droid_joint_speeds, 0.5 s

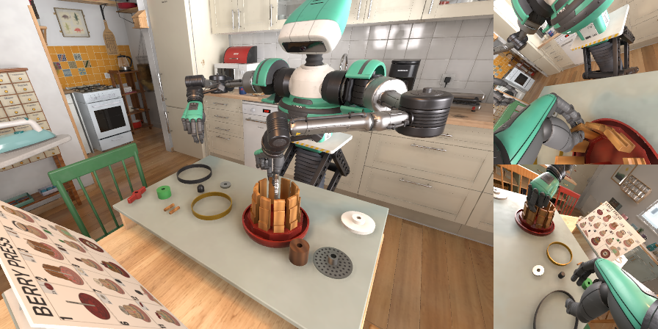R joints 58 79 -46 123 92 -63 -2, 435 -225 284, -2 3 -100, 73 69 1, 33, tips 15 24 123, 24 73 125, 6 72 124, -10 40 65, -21 39 59. L joints 95 47 -95 94 128 -83 -87, 419 126 232, -1 -1 -100, 64 77 -1, 6, tips 14 -32 125, 23 -53 126, 6 -54 125, -10 -43 56, -22 -42 51. Torso joints 281. Base. Camera 902 507 595, -62 -64 -45, -71 71 -3

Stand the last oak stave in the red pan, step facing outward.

[-0.31, -0.05, -0.11, -0.68, 0.22, 0.35, -0.35, 0.59, 0.000, -0.004, 0.002, 0.000, 0.000, 0.001, -0.001, 0.000, 0.001, 0.002, 0.000, 0.000, -0.001, 0.000, 0.000, 0.06, 0.01, 0.06, 0.03, 0.05, -0.02, 0.16, 0.66, 0.001, 0.028, 0.000, 0.001, -0.037, 0.000, 0.000, -0.034, 0.000, 0.000, 0.002, 0.009, -0.001, 0.002, 0.006, 0.000, 0.000, 0.000, 0.000]
